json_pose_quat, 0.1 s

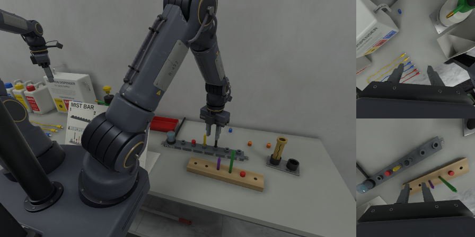R 419 -391 155, 0 0 -100, -41 -91 0, 32. L 438 442 337, 0 -1 -100, -64 -77 1, 63. Base. Camera -203 -443 613, 81 27 -52, 30 -95 -3
{"right": {"position": [0.419, -0.391, 0.155], "rotation": [0.002, 0.978, -0.208, 0.000], "gripper": 0.032}, "left": {"position": [0.438, 0.442, 0.337], "rotation": [0.003, 0.940, -0.342, -0.001], "gripper": 0.063}, "base": [0.000, 0.000, 0.000]}

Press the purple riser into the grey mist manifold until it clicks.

{"right": {"position": [0.381, -0.415, 0.157], "rotation": [0.002, 0.959, -0.283, 0.000]}, "left": {"position": [0.439, 0.442, 0.337]}}
